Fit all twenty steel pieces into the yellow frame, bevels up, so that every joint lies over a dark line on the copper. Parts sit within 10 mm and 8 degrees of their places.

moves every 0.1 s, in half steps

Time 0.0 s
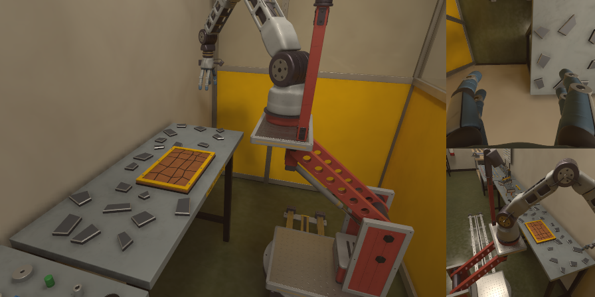C525 R481576620500600500471500404126t518426647i518574647m482574647r482426647e523456560

hold
R501500494
R503502486
R507504464499500498500
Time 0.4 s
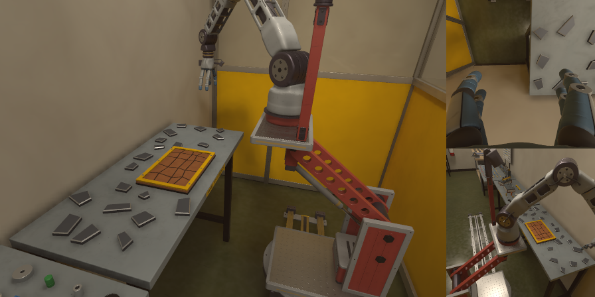C525 R481577618500600500471500404126t518426647i518574647m482574647r482426647e524455559

R513508435498500494500
R519510409497500492500
R523514396497500492500
R524514391497500492500
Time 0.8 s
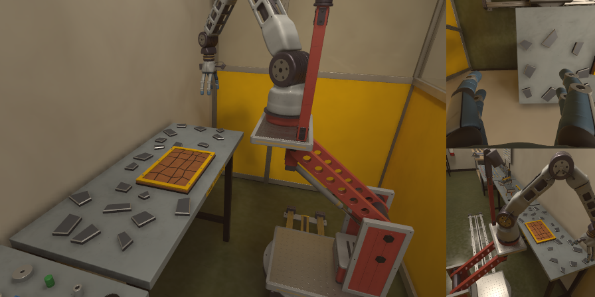C525 R485579600505600498471500404126t518426647i518574647m482574647r482426647e524450552

R522514388499500491500
R522514388499500491500
R525514388497500492500
R524514391497500492500
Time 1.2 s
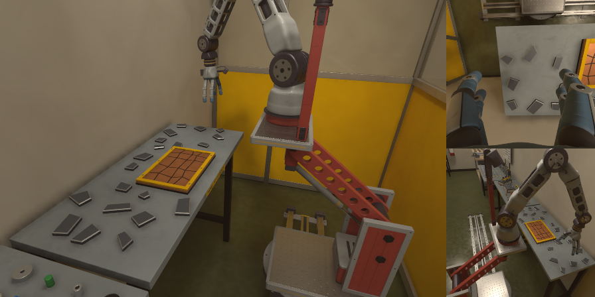C525 R490582580510599498471501404126t518426647i518574647m482574647r482426647e524444541

R523514389496498491500
R520514399
R518510414497500495500
R514506439497500495500
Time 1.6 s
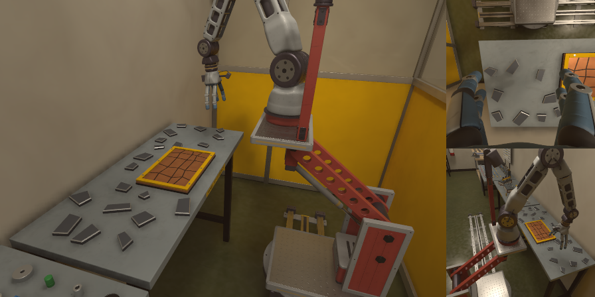C525 R495584557515599496472501404126t518426647i518574647m482574647r482426647e523441532

R506504467
R503502486
hold
hold
hold
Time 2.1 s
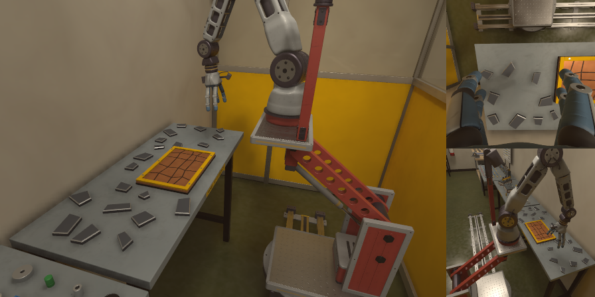C525 R495585554516599495472500404126t518426647i518574647m482574647r482426647e523441531

R497500492
R494500480
R486498451
R479498424
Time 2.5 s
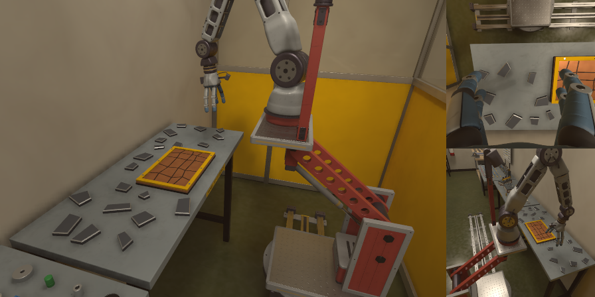C525 R493584548517599495472500404126t518426647i518574647m482574647r482426647e522441528

R473496402
R472496393
R470496387
R470496387
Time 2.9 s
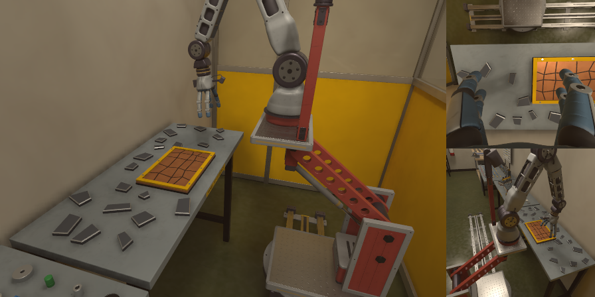C525 R487584526517599496472501404126t518426647i518574647m482574647r482426647e520439517

R470496387
R470496387
R469496388
R469496388
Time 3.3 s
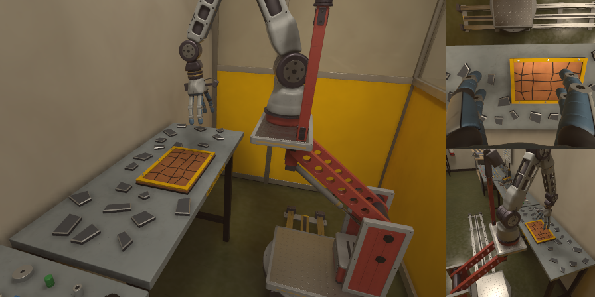C525 R481583503517599496472501404126t518426647i518574647m482574647r482426647e518439505

R470496390
R471496391
R474496403
R477498421
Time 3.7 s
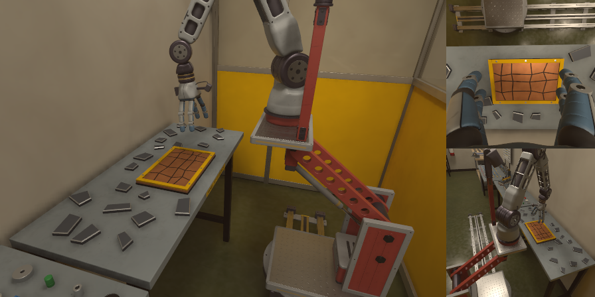C525 R476582482517599496472501404126t518426647i518574647m482574647r482426647e515441494

R486500451
R492500474
hold
hold
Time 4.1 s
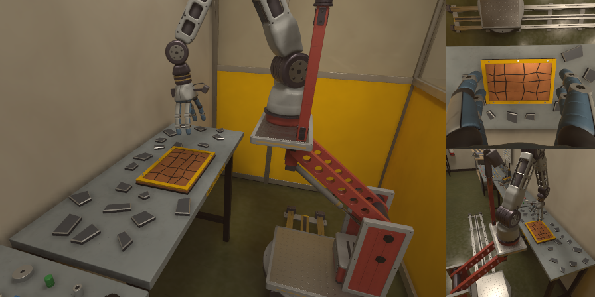C525 R474582477517599496472501404126t518426647i518574647m482574647r482426647e514442491

hold
R499498491
R494498477
R484494445
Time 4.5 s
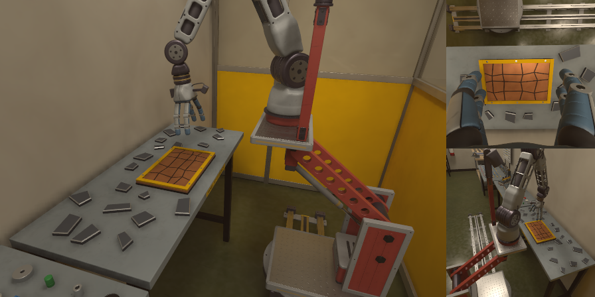C525 R474582475517599495472500404126t518426647i518574647m482574647r482426647e514442490

R476492417
R471490391
R467490382
R466488377
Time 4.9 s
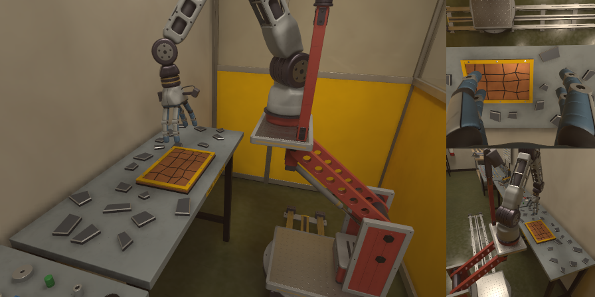C525 R467580452517599496472501404126t518426647i518574647m482574647r482426647e512445480

R466488377
R467488379
R464488379
R466488380
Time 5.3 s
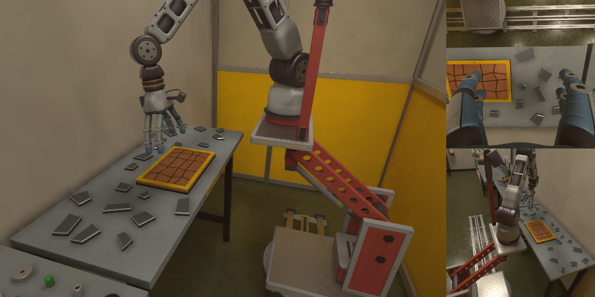C525 R461577431517599496472501404126t518426647i518574647m482574647r482426647e509451468

R467490382
R471490396
R476492417
R485496447
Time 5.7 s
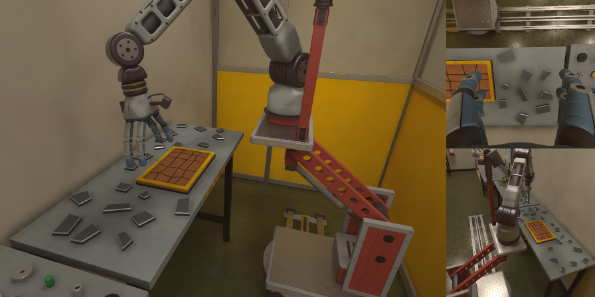C525 R454575408517599496472501404126t518426647i518574647m482574647r482426647e505459457

R492498471
hold
hold
hold
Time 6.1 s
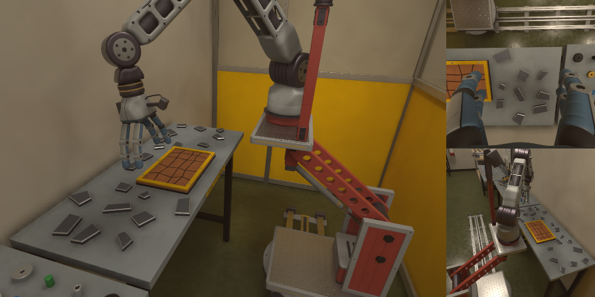C525 R453575406517598496472500404126t518426647i518574647m482574647r482426647e505460456

hold
B500499505
B500498514
B500496524
B500494534
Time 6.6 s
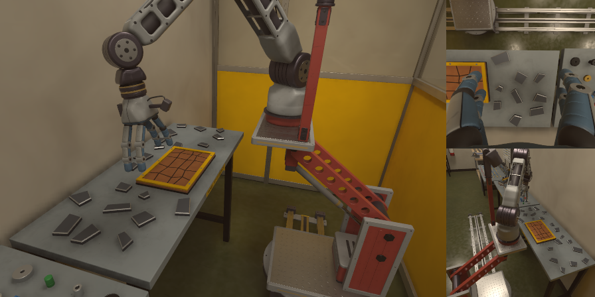C525 R456575401517598496476500403126t518426647i518574647m482574647r482426647e506460452

B500492544
B499491553
B499490561
B499488568
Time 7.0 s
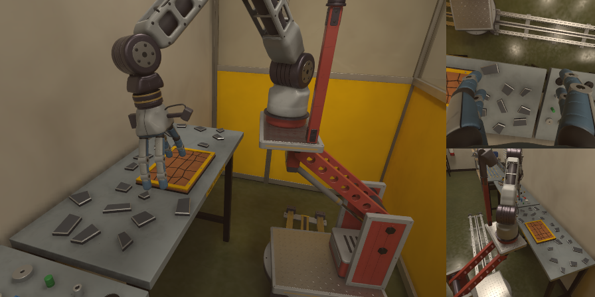C525 R472575382517599499490500401126t518426647i518574647m482574647r482426647e513460440

B498487574
B496486579
B496486582
R500500500 B495485584
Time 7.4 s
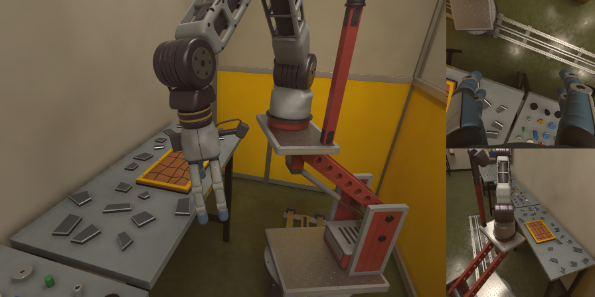C525 R501575358517599503512500401126t518426647i518574647m482574647r482426647e529460424

B494485586
B493486586
B492487584
B492488581
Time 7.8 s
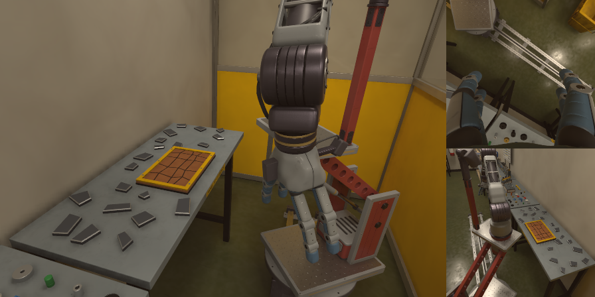C525 R539575339516599507536501407126t518426647i518574647m482574647r482426647e551460410

R500500500 B492489577
R500500500499502498500 B492491572
B492492565
B493493558
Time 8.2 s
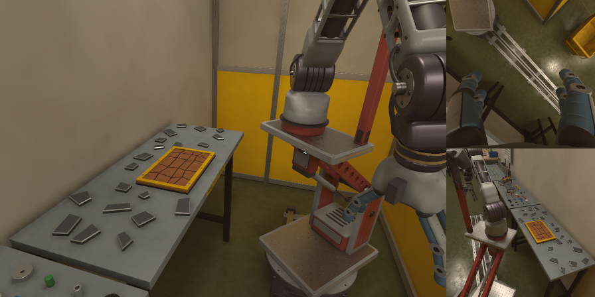C525 R577575331515598509553500415126t518426647i518574647m482574647r482426647e573460403

B493494550
B494496541
B496497531
B498498521
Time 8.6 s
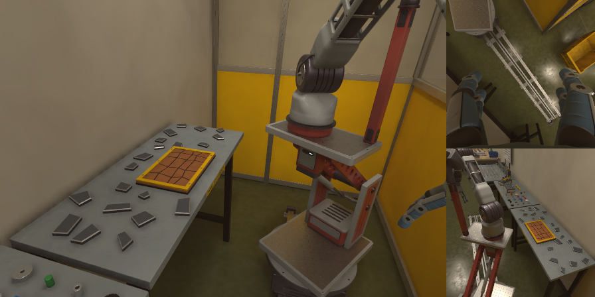C525 R598575330514598511563500422126t518426647i518574647m482574647r482426647e587460400

B499499510
hold
hold
hold
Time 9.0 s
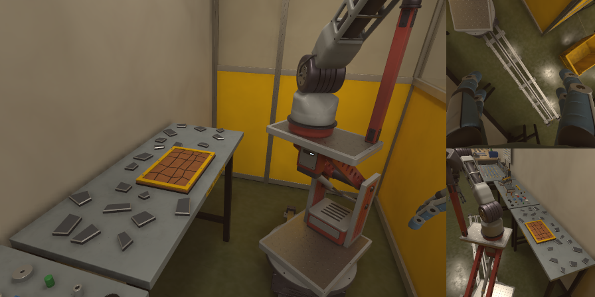C525 R603575330513598511565500424126t518426647i518574647m482574647r482426647e589460400

hold
R499504498
R496514498e495512496
R495528496e490524492
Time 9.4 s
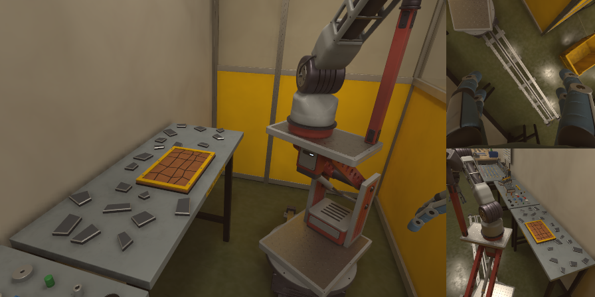C525 R602577329513598511565500424126t518426647i518574647m482574647r482426647e589461400

R495542496e486534490
R499550498e488538489
R500556500e489540488
R501550502e490538490
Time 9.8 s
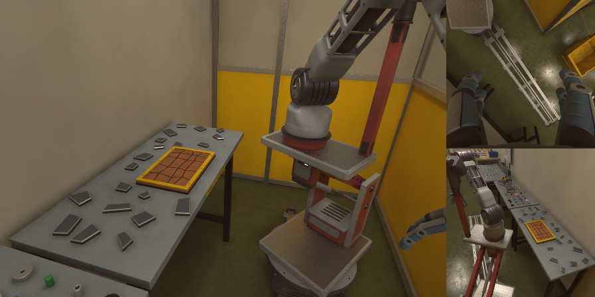C525 R602588329513598511565500424126t518426647i518574647m482574647r482426647e586469397

R502544499e490536492
R500542500e491536494
R500544500e491536494
R501540502e492534496
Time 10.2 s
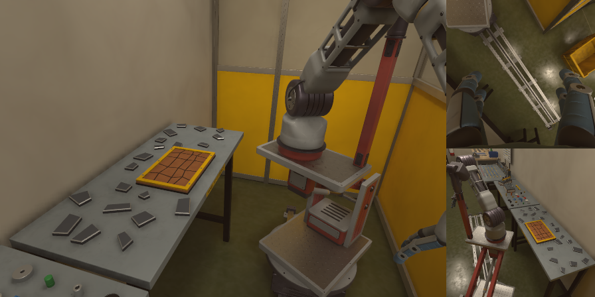C525 R602596329513598511565500424126t518426647i518574647m482574647r482426647e584476396

R503540501e492536496
R503544501e492538496
R501544502e492540496
R501546502e492540496
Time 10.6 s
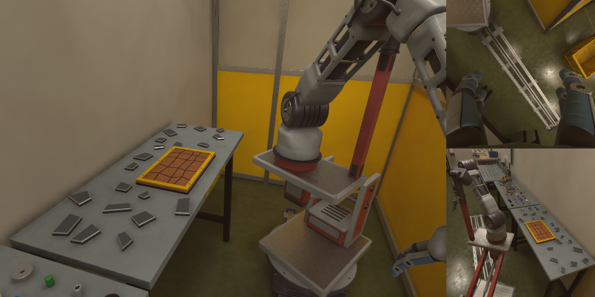C525 R602605329513598511565500424126t518426647i518574647m482574647r482426647e582484395

R501544502e495540496
R503546501e495540496
R502538503e494536499
R501528502e495532503
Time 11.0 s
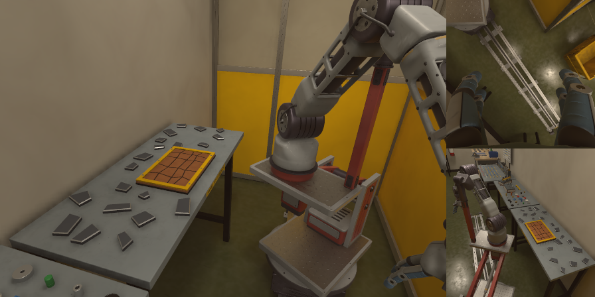C525 R603614329513598511565500424126t518426647i518574647m482574647r482426647e581492394

R501512502
hold
hold
R500504500
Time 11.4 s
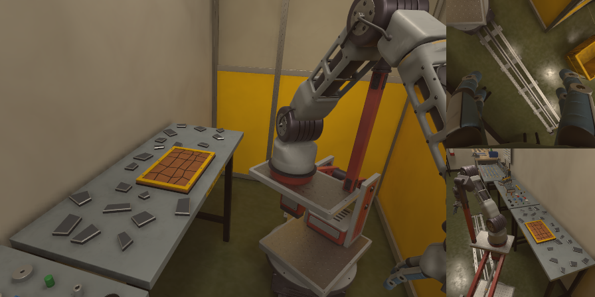C525 R603615330513598511565500424126t518426647i518574647m482574647r482426647e581494395

hold
Rt500501500
R493500505t500504500i500496500m500496500r500504500
R484502509t500507500i500493500m500493500r500507500
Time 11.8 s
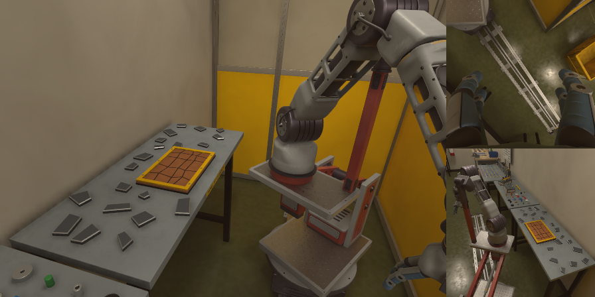C525 R602615330513598511565500424126t518429647i518571647m482571647r482429647e581494395

R460504523498500501500t500510500i500490500m500490500r500510500
R431506541t500510500i500490500m500490500r500510500
R403504557498498501500t500508500i500489500m500489500r500511500
R391508564498498504500t500506500i500489500m500489500r500511500
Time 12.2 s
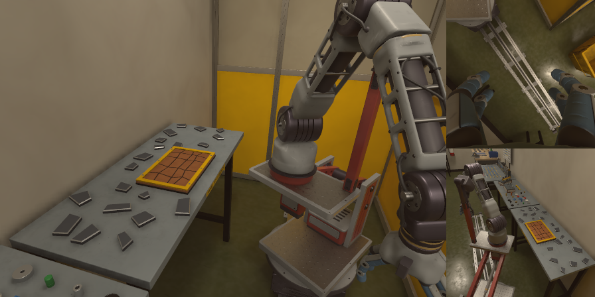C525 R587616339513599510565499424101t518441647i518558647m482558647r482442647e574489399

R386508567t500505500i500489500m500489500r500511500
R387508569498498504500t500506500i500489500m500489500r500511500
R385508570t500507500i500489500m500489500r500511500
R385508570498498504500t500508500i500489500m500489500r500511500
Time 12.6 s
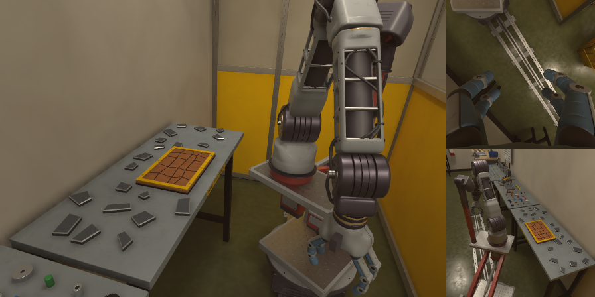C525 R567617352511599509566499425083t518447647i518547647m482547647r482453647e564484407

R384506568t500508500i500489500m500489500r500511500
R386504567499500506500t500508500i500489500m500489500r500511500
R386504567499498506500t500508500i500488500m500488500r500512500
R387500569t500508500i500494500m500494500r500506500
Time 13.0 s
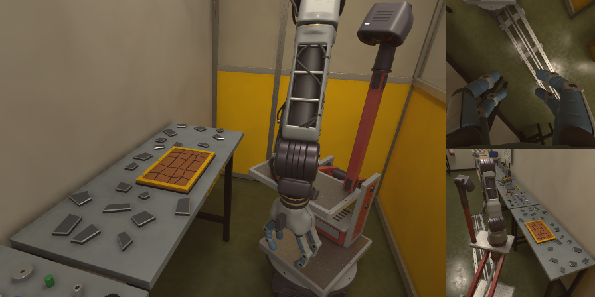C525 R540619367509599507567499426057t518459647i518532647m482532647r482468647e554480415

R385500570498498504500t500509500i500495500m500495500r500505500
R384500568t500510500i500496500m500496500r500504500
R384500568499498506500i500498499m500498499r500502499
R384500568t500510498i500483496m500483496r500517496
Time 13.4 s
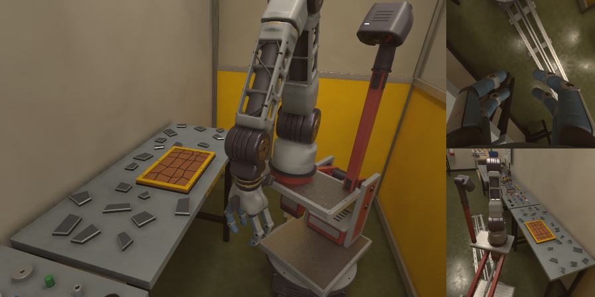C525 R517619382507600505568499426042t518469647i518528647m482528647r482472647e543479423

R384500568499500506500t500502500i500499500m500499500r500501500
R383500569498500504500t500503500i500498500m500498500r500502500
R385500570498498504500i500506501m500506501r500493501
R384500568t500501500
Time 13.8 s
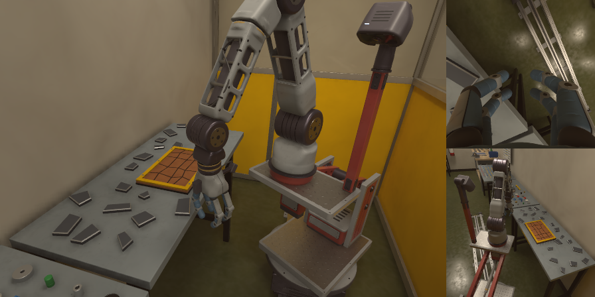C525 R497618394506600503568498427035t518473647i518524646m482524646r482476646e533479430

R383500566501498504500
R383500569499498506500
R384500568
R384500568498500504500
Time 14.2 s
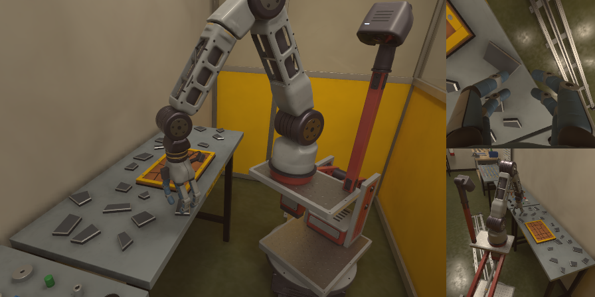C525 R470618410504600502569499428037t518473647i518526646m482526646r482473646e522482436

R384500568
R384500568499498506500
R387510566
R394518564498498504500
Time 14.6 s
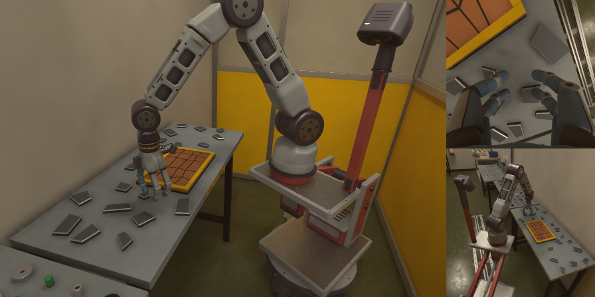C525 R447620424502600501570499428037t518473647i518526646m482526646r482473646e510487442

R408524557
R428524543
R453522527
R474518515499500503500
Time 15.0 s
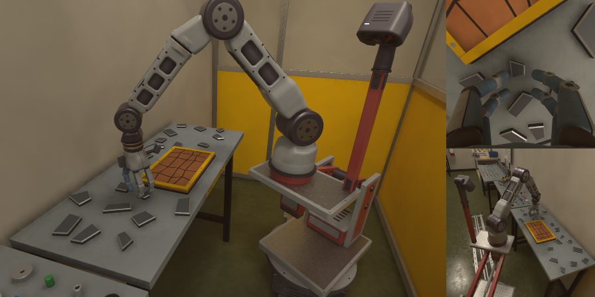C525 R434624432501600500570499429037t518473647i518526646m482526646r482473646e499495446

R489514505
R498514501
R500510500
R502506499
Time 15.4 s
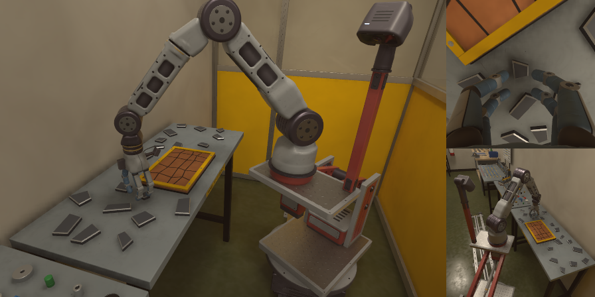C525 R433627432500600499570499429037t518473647i518526646m482526646r482473646e497496447

hold
hold
hold
R500512500
R503524501503502501500
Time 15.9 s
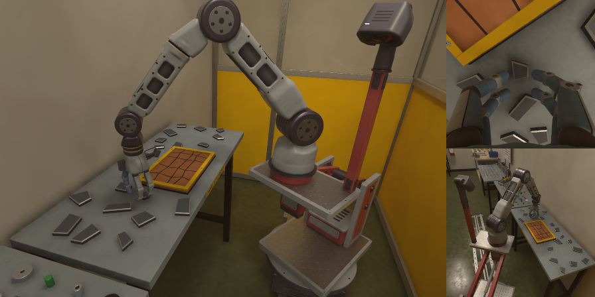C525 R434628432500600499570500428037t518473647i518526646m482526646r482473646e497496446

R503528501
R502522499
R499514498
Ri500501501m500501501
R500506500t500504500i500498501m500498501r500503501
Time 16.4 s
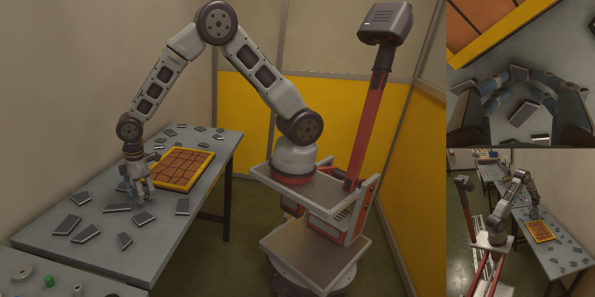C525 R434631432500600500569500428037t518473647i518526646m482526646r482473646e495498445

Rt500505500i500497501m500497501r500504501
Rt500505500i500496500m500496500
R500508500500500500500t500505500i500495500m500495500r500506500
Rt500505500i500495500m500495500r500506500
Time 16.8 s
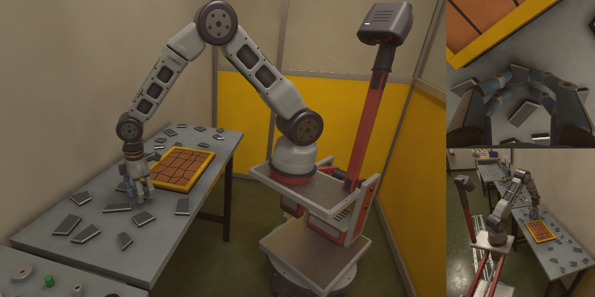C525 R434631432500600500569500428029t518479647i518523646m482523646r482475647e495498446

Rt500505500i500496500m500496500
Rt500499500i500501500m500495500r500506500
Rt500499500i500501500m500495500r500506500
Rm500495500r500506500
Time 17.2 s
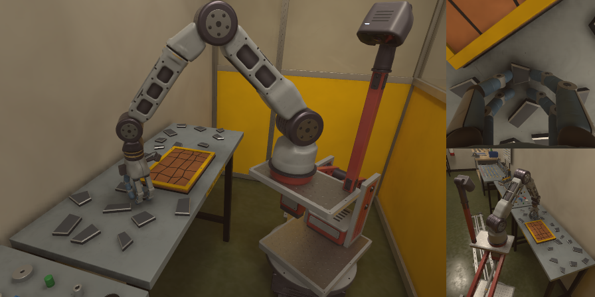C525 R434631432500600500569500428027t518480647i518523646m482518646r482481647e495498446

Rm500496500r500505500
Rm500496500r500505500
Rm500496500r500505500
Rm500496500r500505500
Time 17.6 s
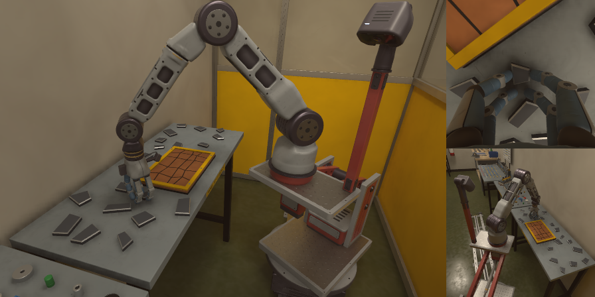C525 R434631432500600500569501428027t518480647i518523646m482512646r482487647e495498446

Rm500496500r500505500
Rm500496500r500505500
Rm500496500r500505500
Rm500496500r500505500
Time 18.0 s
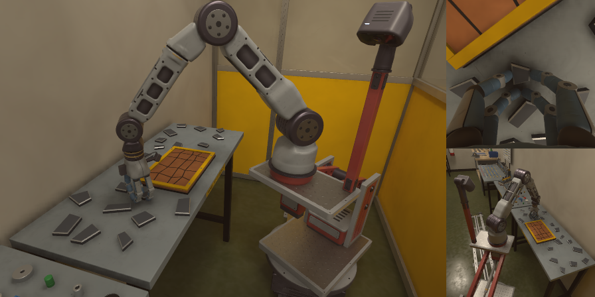C525 R434631432500600500569501428027t518479647i518523646m482508646r482493646e495498445

Rm500496500r500504500
Rt500504499i500496500m500497499r500503499
Rt500508497i500490497m500492496r500508496
Rt500512496i500485495m500487493r500513493
Rt500510496m500487493r500513493
hold
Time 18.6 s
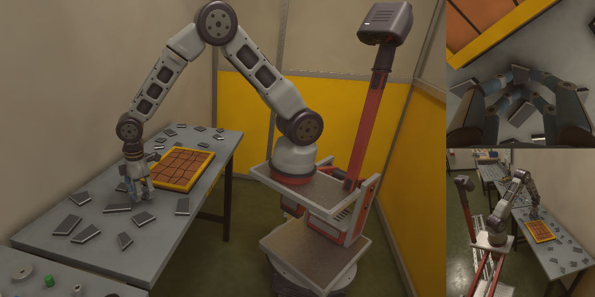C525 R434631432500600500569500428024t518482646i518522645m482506645r482495646e495498445

Rr500513494
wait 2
R500492500
R501478502
R503462508498504501500
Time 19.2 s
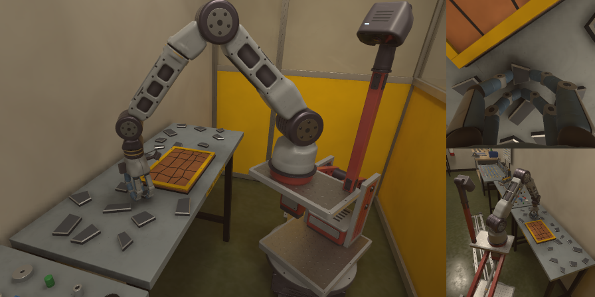C525 R434630432500600500569500428024t518482646i518522646m482506645r482495646e496498446

R508454519500508500500
R520450547501518502500
R531456573502528503500
R542470595502536506500
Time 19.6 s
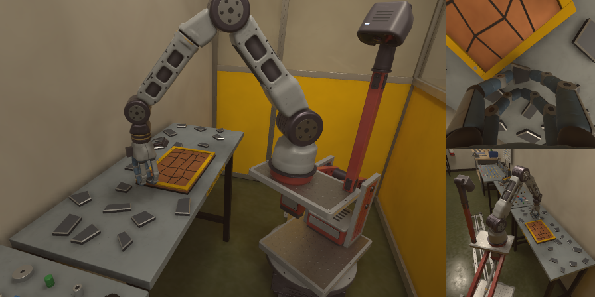C525 R439620443498600501558502418024t518482646i518522646m482506645r482495646e503490451

R546486602503540505500
R547496606503540505500
R547500606503540505500
R547500606506542505500
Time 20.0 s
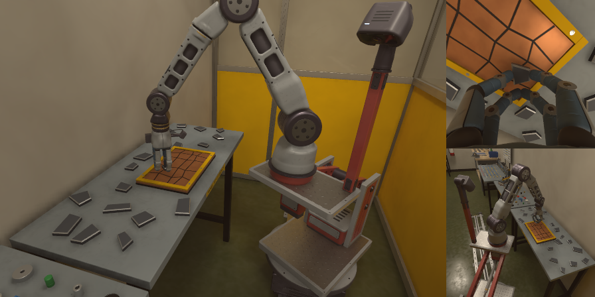C525 R447619462495600503536505407024t518482646i518522646m482506645r482495646e511484461

R547498606506542505500
R545498607507540503500
R545498607507540503500
R546500605507542503500
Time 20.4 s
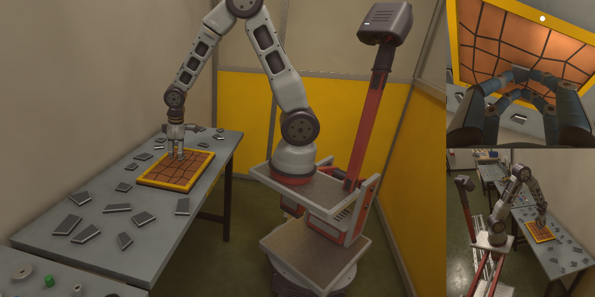C525 R458619487494599509503510401024t518482646i518522646m482506645r482495646e517481470

R547500606507542503500
R545500603507540503500
R540500596507538503500
R535500578506530501500
